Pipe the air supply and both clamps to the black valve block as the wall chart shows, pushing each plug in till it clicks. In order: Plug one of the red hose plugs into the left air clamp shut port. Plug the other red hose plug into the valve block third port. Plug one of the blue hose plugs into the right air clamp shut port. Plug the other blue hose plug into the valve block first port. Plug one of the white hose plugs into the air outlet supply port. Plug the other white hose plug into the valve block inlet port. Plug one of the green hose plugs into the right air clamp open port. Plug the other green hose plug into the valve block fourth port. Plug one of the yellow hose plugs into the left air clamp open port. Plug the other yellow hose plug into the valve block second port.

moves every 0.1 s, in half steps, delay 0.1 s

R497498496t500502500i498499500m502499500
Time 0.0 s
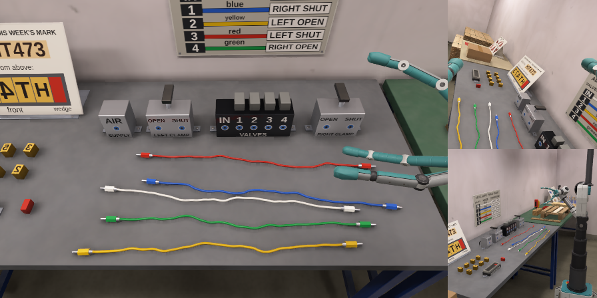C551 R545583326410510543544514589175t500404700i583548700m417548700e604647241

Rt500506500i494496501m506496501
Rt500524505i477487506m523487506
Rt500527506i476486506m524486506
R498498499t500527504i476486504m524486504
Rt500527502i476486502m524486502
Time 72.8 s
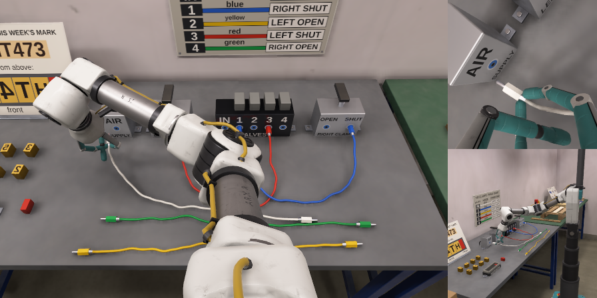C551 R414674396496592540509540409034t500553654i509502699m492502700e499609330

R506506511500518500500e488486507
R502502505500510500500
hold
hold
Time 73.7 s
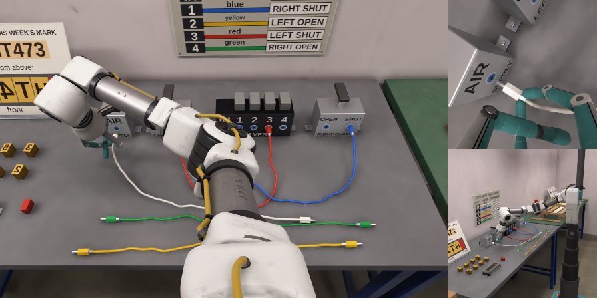C551 R415675399500592540499540408034t500553654i509502699m492502700e496606332

R498498514
R499498513
R496496509
R496492509
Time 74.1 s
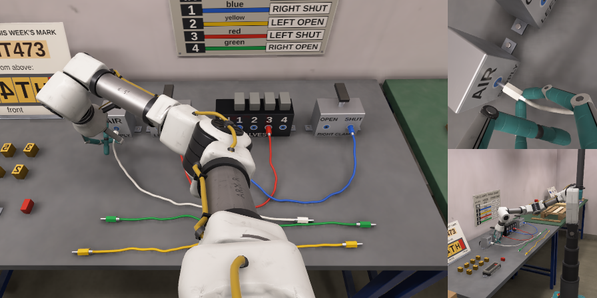C551 R415675402500592540499540408034t500553654i509502699m492502700e494605332

R496490509
R495490511
R497490516
R498490523
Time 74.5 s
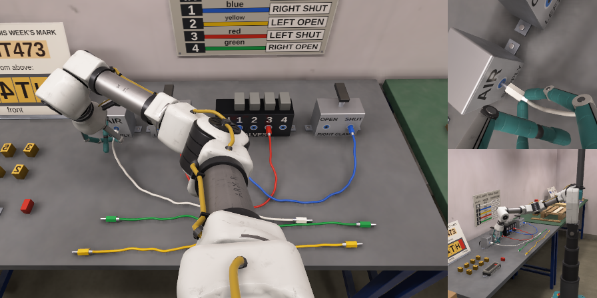C551 R415674403500592539499539408036t500553654i509505699m492505700e493604332

R500490529
R501490531
R503490532
R504490535
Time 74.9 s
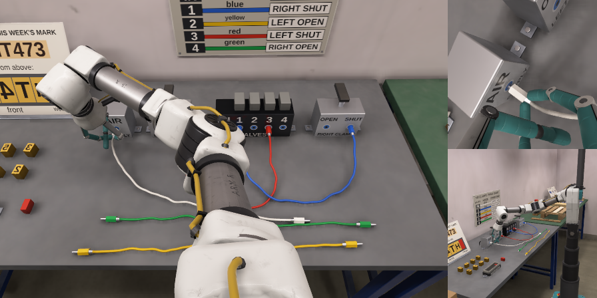C551 R414673406500592539499539408039t500553654i509509700m492509700e492602333

R504490535i488488495m511488495
R504492535i488487495m512487495
R504494530
R503496521
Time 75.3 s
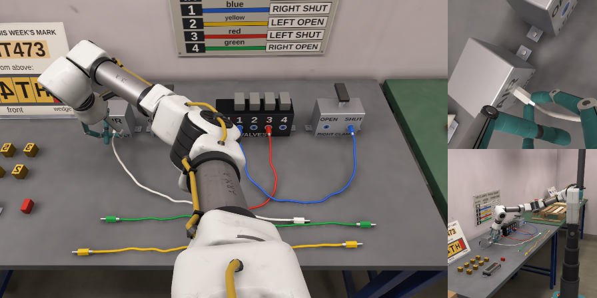C551 R415672409500592538499538408047t500553654i509516700m492516701e490600333

R502502505
R501508487
R500512476
R498512471
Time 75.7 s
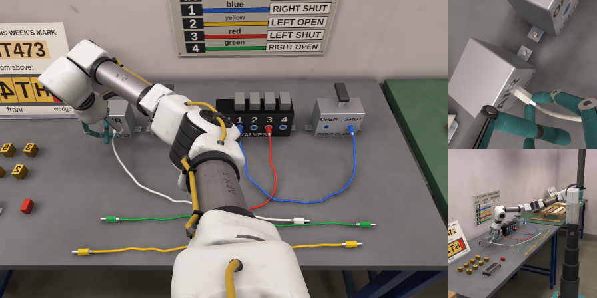C551 R415672409500592538499538408046t500553654i509515700m492515701e490601333

R499510473
R499506478i488496496m512496496
R500502482i488501497m512501497
Ri489504497m512504497
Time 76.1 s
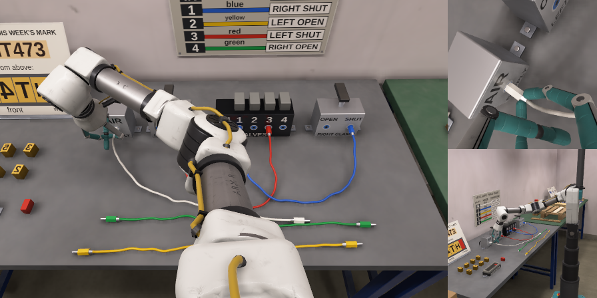C551 R415674406500592540499540408035t500553654i509503699m492503700e493603333

hold
R496500489
Ri490504498
hold
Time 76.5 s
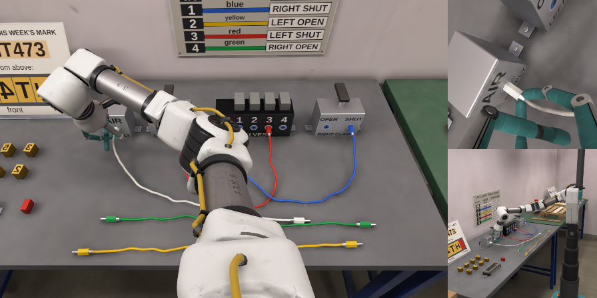C551 R415674405500592540499540408034t500553654i508503699m492503700e493603333

Ri510506500m490506500
Ri511506499m488506499
Ri510505498m487504499
Ri502501500m497501500
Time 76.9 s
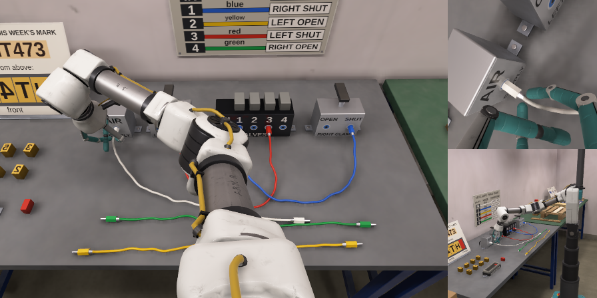C551 R414675404500592540499540408044t500553654i515508699m486508699e493603332

Ri497499501m504499501
Ri496499502m506499501
hold
Ri498500500
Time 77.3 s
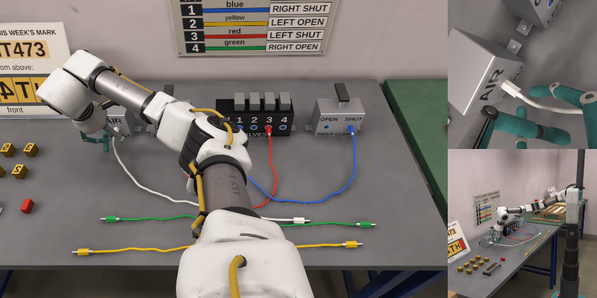C551 R414675404500592540499540408046t500553654i516508699m485508700e493603332

hold
hold
R499478497500504500500
R498458495500510500500
R501440489500524500500e489464515
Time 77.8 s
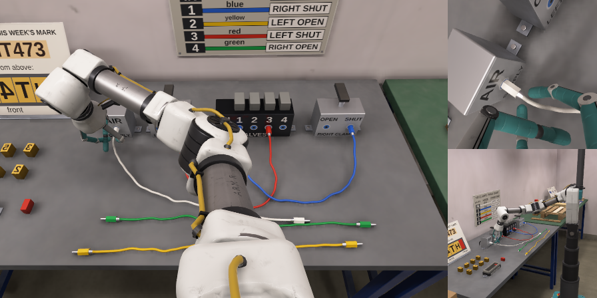C551 R415673404501592540498540408044t500553654i514508699m486507699e493603332

R505436480500536500500e485458517
R514442471500546500500
R529454463500550500500e500470513
R551468453498552499500e522470515
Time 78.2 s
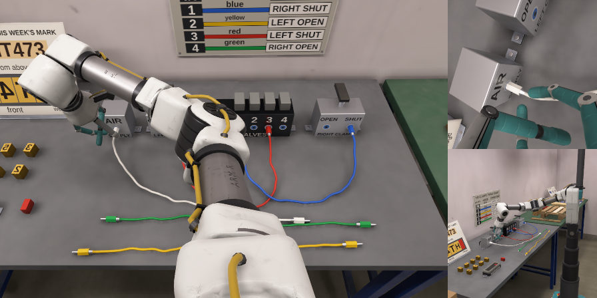C551 R416664401508592539480540410044t500553654i514508699m486507699e492598335

R574478446499552497500e545468517
R593488438498550499500e567478512
R610494434498548499500e586478509
R620496432498544499500e598488502
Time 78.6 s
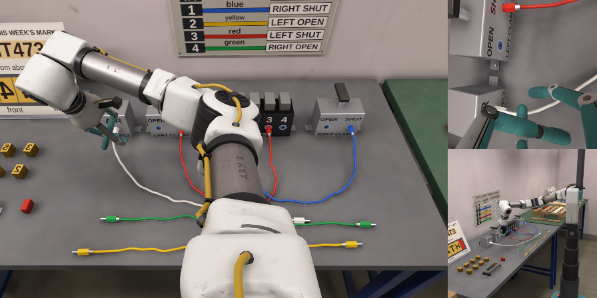C551 R429661393518592535456540419044t500553654i514508699m486507699e498594337

R624498432498540499500e604484500
R626498433498536499500e606482494
R625498435498534499500e607486488
R627498436498532499500e610480483
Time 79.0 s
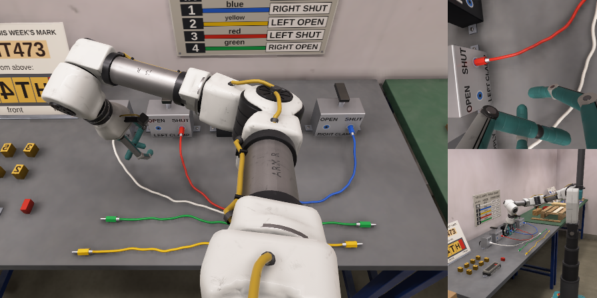C551 R446661383524592531441540429044t500553654i514508699m486507699e515591337

R627498436496530498500e609476478
R628498438498530499500e610478472
R626498438498530499500
R626498438498530499500
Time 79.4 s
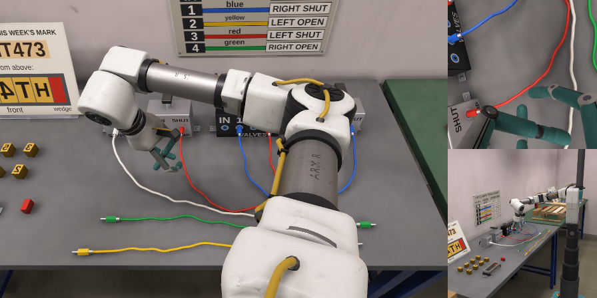C551 R470661372530592526429539442044t500553654i514508699m486507699e533588334

R626498438498530499500
R628500438498532499500
R627502440498532499500
R627508440498534499500
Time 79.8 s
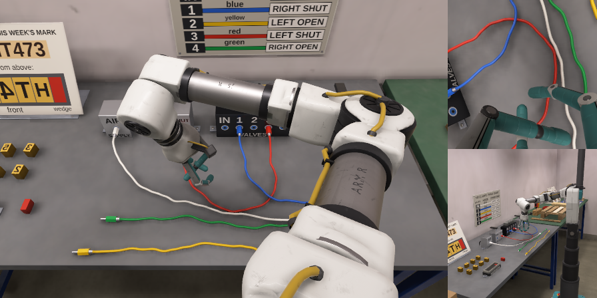C551 R488661363533592521421539453044t500553654i514508699m486507699e550587326

R625516439498534499500
R623524440498536499500
R623532440498538499500
R619538443500542500500e577484419
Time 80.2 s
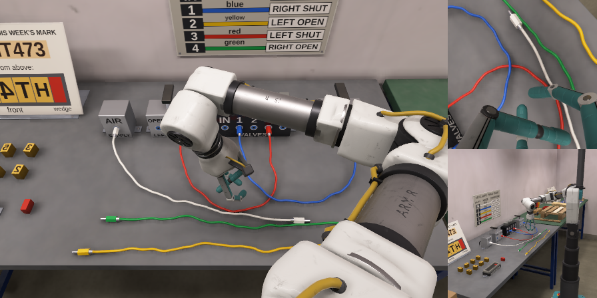C551 R509664353536592514413538468044t500553654i514508699m486507699e566586314

R611542446500544500500e569482424
R590536454500542500500
R567526465500538500500
R545516475500528500500
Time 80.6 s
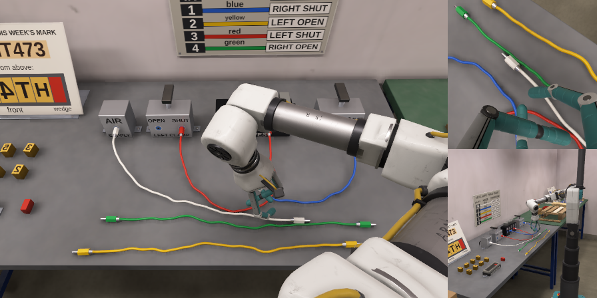C551 R529671343538592504408538491044t500553654i514508699m486507699e578584302

R530508483500518500500
R518504489500510500500
R508500493
hold
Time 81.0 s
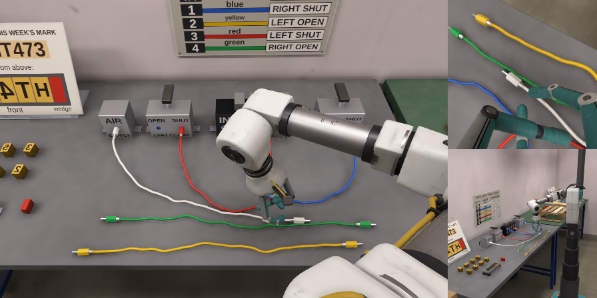C551 R534673340538593500407538501044t500553654i514508699m486507699e581583298

hold
R512514499499504497500
R525532498501508498500
R537544497
R542544495500504500500
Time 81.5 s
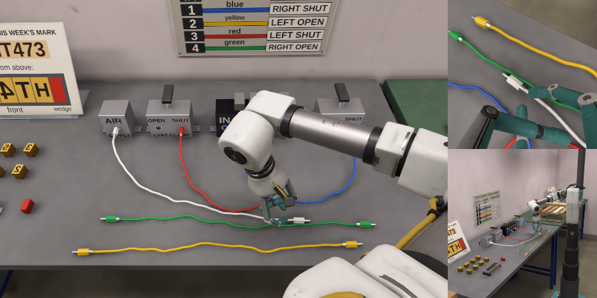C551 R536675340538592499408538503044t500553654i514508699m486507699e581583297

R534534494
R523522498
R513510510500496500500
R507502523500490500500
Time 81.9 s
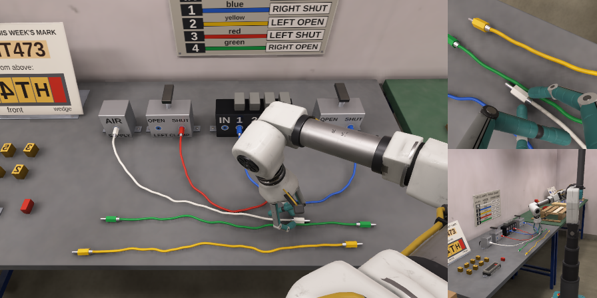C551 R542681340538592498408538505044t500553654i514508699m486507699e583584294

R502498529500486500500
R497498530502484501500
R490502522502484501500
R483504512502482501500
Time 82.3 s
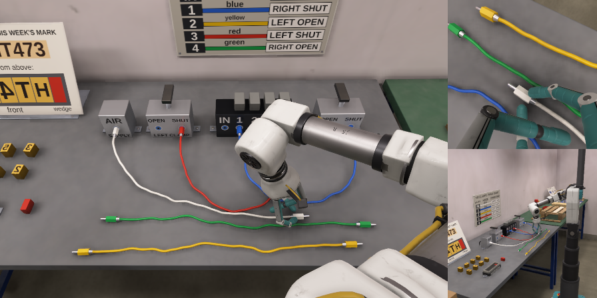C551 R543682344538592499408538500044t500553654i514508699m486507699e582584295

R483508503
R487510499501492498500
R493508497
Ri499500501
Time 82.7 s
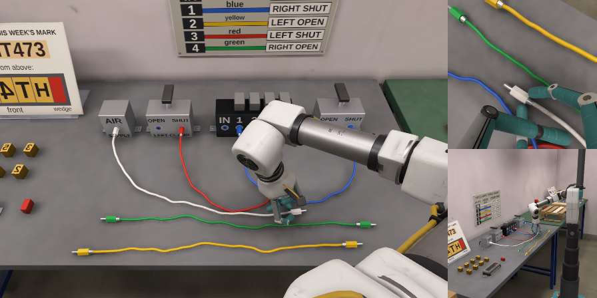C551 R541683346538592503408538492044t500553654i514508699m486507699e582585296

Rm501502500
Ri499501502m501503501
Ri499502502m501504501
Ri499504502m501505501
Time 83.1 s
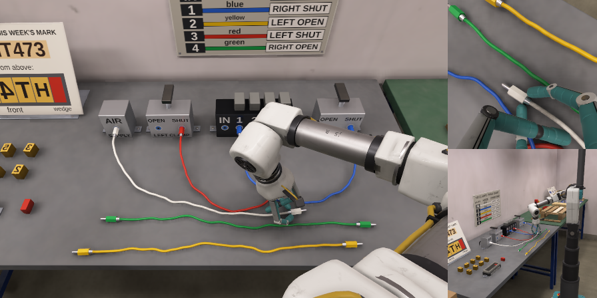C551 R540683346538592504408539492042t500553654i513506700m487507699e581585296

Ri481493495m519493495
hold
Ri486494496m514492496
Ri487500497m513498496
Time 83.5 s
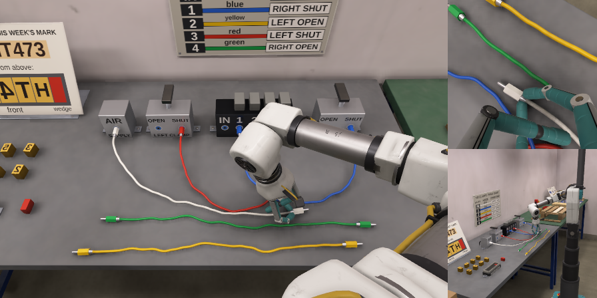C551 R541684346538592504408539491034t500553654i509502699m492503699e581585296

hold
hold
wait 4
R499478497500498500500
R496456498500492500500
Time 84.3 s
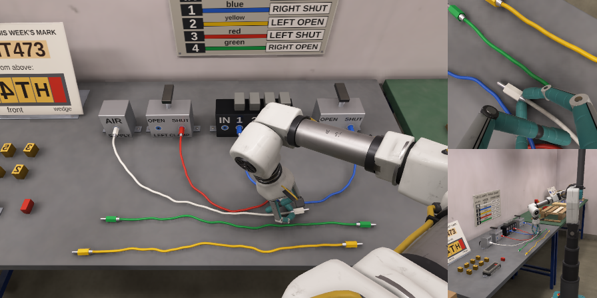C551 R541684346538592504408539492034t500553654i509502700m492503699e581585296

R488434507500480500500
R476424518500468500500
R466428530500460500500
R458440538500454500500
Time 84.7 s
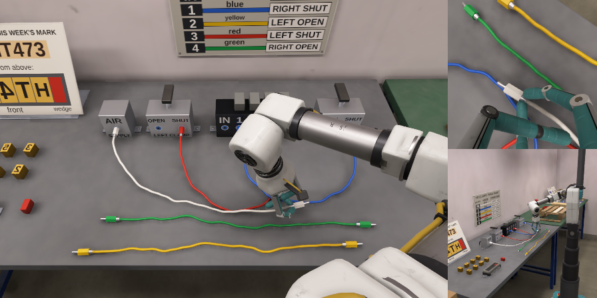C551 R539676347538592507409538484035t500553654i509503700m492504699e583582295

R448456544500452500500e490486522
R440470549500452500500
R430482556500452500500
R426490560501452498500
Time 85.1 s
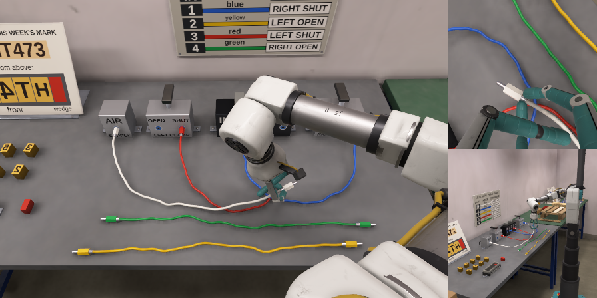C551 R532668355534592516416538461035t500553654i509503700m492504699e581580299

R422496563501452498500
R419496566500452500500
R418498568502452501500
R420496568502452501500
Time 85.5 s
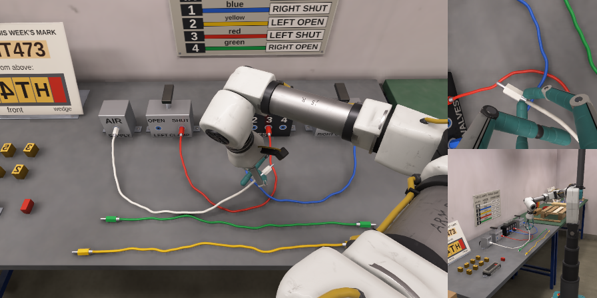C551 R520667366530592524430538440035t500553654i509503700m492504699e574582307

R424496568502452501500
R429496566502452501500e467498533
R438502566502452501500
R448506564502452501500
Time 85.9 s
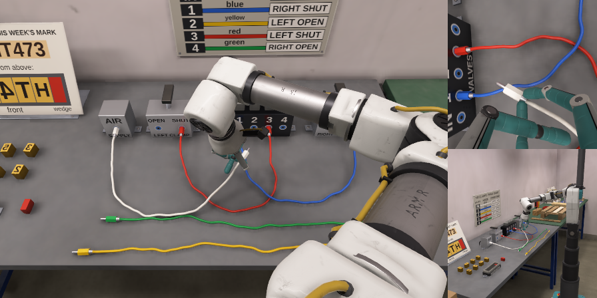C551 R507667378522592531448538424035t500553654i509503700m492504699e568583313

R458514562502452501500
R467522555500452500500
R476526551500452500500
R485528546502452501500
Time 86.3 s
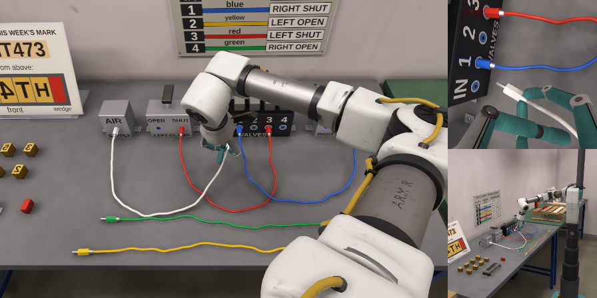C551 R499669389513592536470538413035t500553654i509503700m492504699e564583317

R492524536502458501500
R496518527502464501500
R498510519502474501500
R499504513502482501500
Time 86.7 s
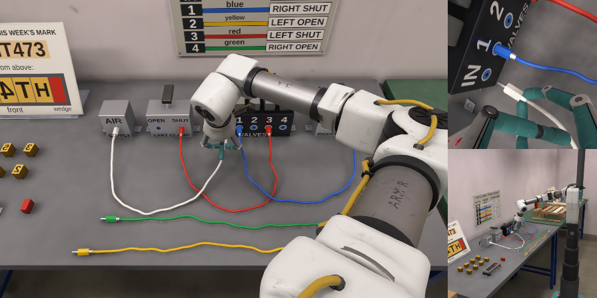C551 R497674395504592538491538408035t500553654i509503700m492504699e564585317

hold
hold
hold
hold
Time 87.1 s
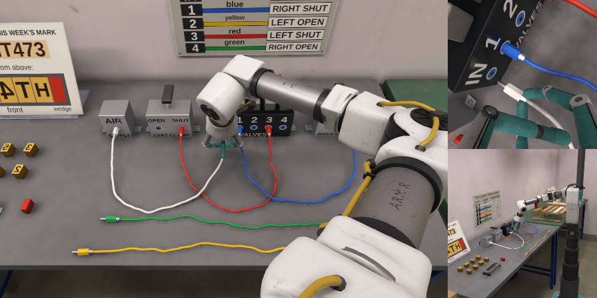C551 R497675397501592538498538408035t500553654i509503700m492504699e564585316

R502498510
R507496519
R507496523
R503496521
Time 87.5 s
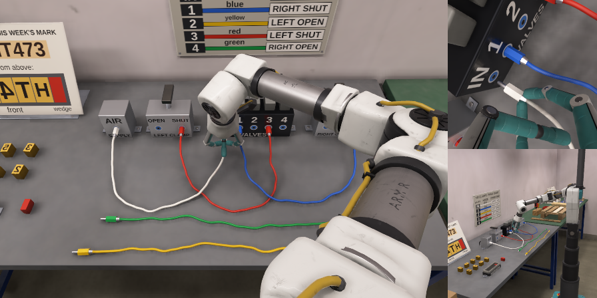C551 R498675399500592539499539408035t500553654i509503700m492504699e564585316

R500496515
R499496513
R496494509
R497492507
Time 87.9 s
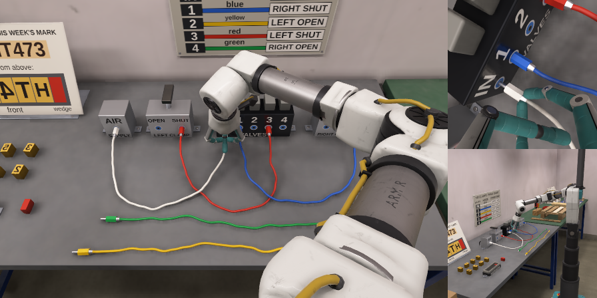C551 R498675402500592538498538408035t500553654i509504700m492505700e563585317

R496490509
R497490512
R497490516
R498490523
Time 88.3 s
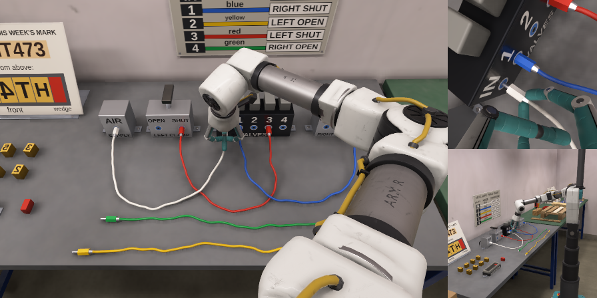C551 R498674403500592538499538408037t500553654i509507701m492507700e562585318

R498490528
R500490533
R498490532
R500488533
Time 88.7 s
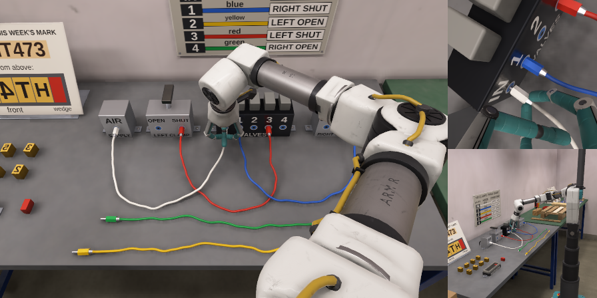C551 R498673406500593538499538407043t500553654i509513702m492513700e560585319

R499488535i487488495
R501490536
R501492531
R499494522
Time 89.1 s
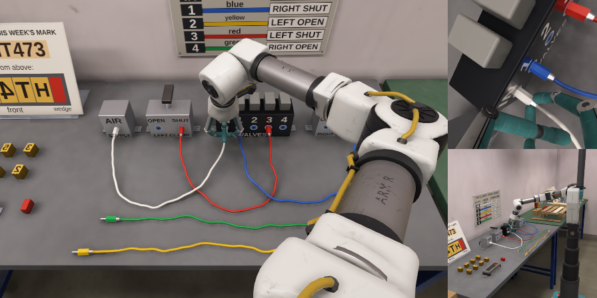C551 R498672409500593537499537407050t500553654i509519702m492518700e558585321

R500500504
R499506488
R499510478e520498485
R498512471e520498485
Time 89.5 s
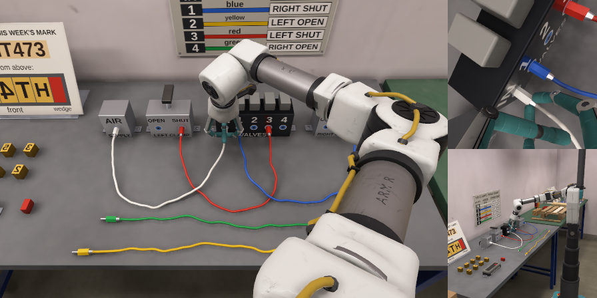C551 R498673408500593537499537407046t500553654i509515702m492515700e559585321

R499508473
R498506477i487494495m513494495
Ri487499496m513499496
Ri487502497m513502497
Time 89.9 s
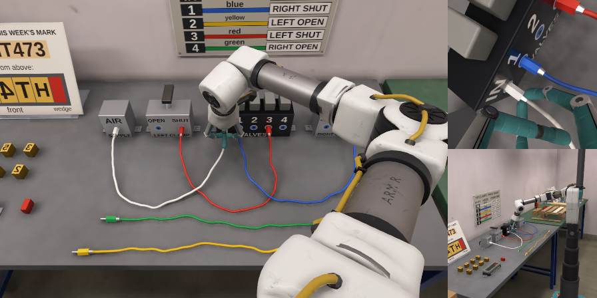C551 R497674405500592539499539408035t500553654i509504701m492503699e561584319

R499500488m512504497
Ri487503497
hold
hold
Ri507504500m490506500
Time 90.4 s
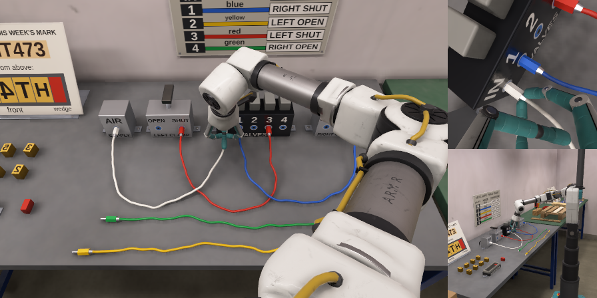C551 R497674405500592539498539408035t500553654i509504701m492503699e562584319

Ri511506500m489506499
Ri513507500m488506499
Ri504502499m496501500
Ri496499499m503499501
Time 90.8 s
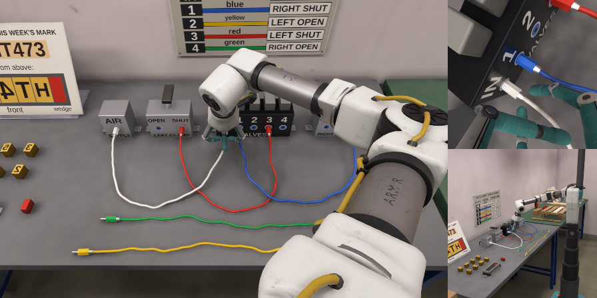C551 R497674404500592539498539408050t500553654i519509701m482509698e562584318

Ri493497499m505498501
hold
hold
hold
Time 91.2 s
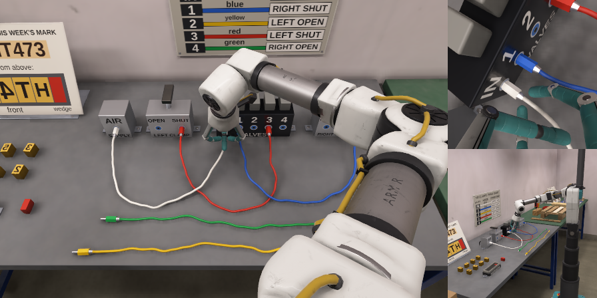C551 R498674404500592539499539408044t500553654i514508700m486508699e562584318

R499478497500504500500
R498458495500510500500
R498442490500522500500
R500438482500534500500
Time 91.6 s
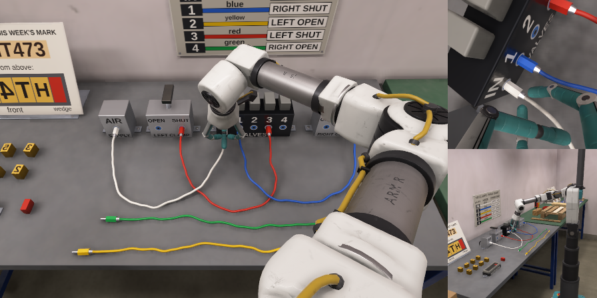C551 R498671403501592539496539408044t500553654i514507700m486508699e562584318

R506444474500544500500
R514454465501550498500
R528466454501552498500
R541476444501552498500
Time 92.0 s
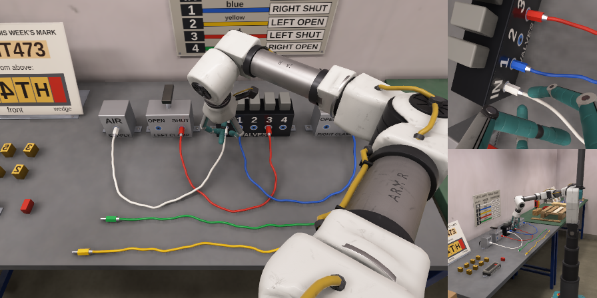C551 R500663399510592537474539411044t500553654i514507700m486508699e562581319

R558486432500550500500
R573492424498550499500
R589496418498550499500
R598498413498548499500e560484442
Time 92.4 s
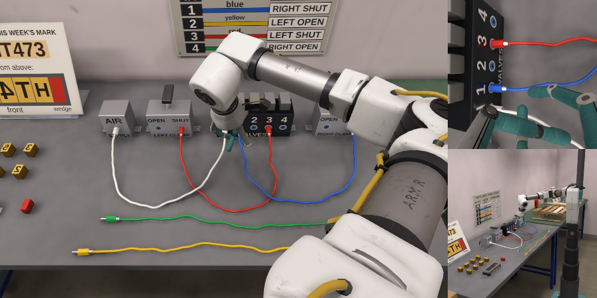C551 R508661390519592534453539421044t500553654i514507700m486508699e567580316

R603498411498546499500
R605498412500544500500
R607498413500542500500
R607498413500540500500
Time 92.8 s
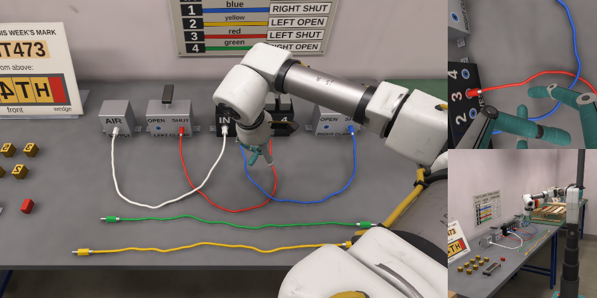C551 R527661375528592527433539437044t500553654i514507700m486508699e577577306

R609498414499540497500
R609498414499542497500
R608504416498542499500
R608512416498544499500
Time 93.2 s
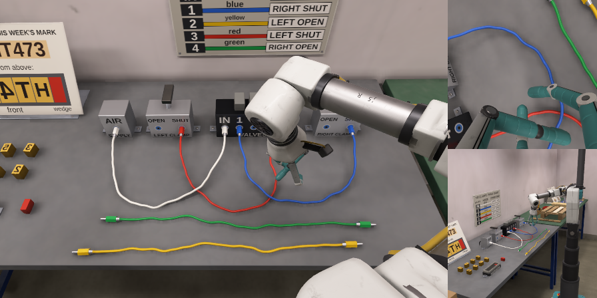C551 R545661361534592520420539454044t500553654i514507700m486508699e586574292

R604524418498546499500
R599534420498548499500
R591542428500550500500
R581544436501550498500
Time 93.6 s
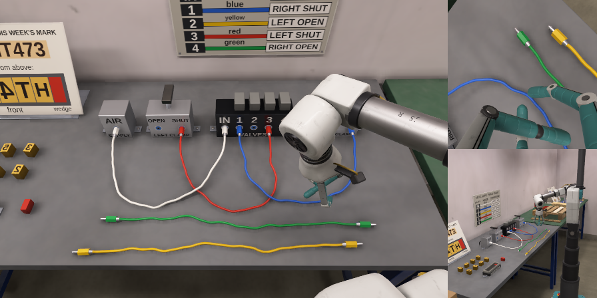C551 R562666347537592510411539475044t500553654i514507700m486508699e592570280

R561538449501544498500
R544528463500538500500
R530516474500528500500
R519508482500518500500
